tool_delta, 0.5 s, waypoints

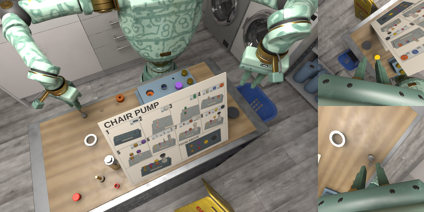R -363 618 351, 0 100 0, -93 0 36, 26. L 279 473 345, -1 100 0, -93 -1 36, 24. Base. Camera 729, -3 87 49, 100 3 0

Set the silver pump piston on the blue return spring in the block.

R501500538 L500500500
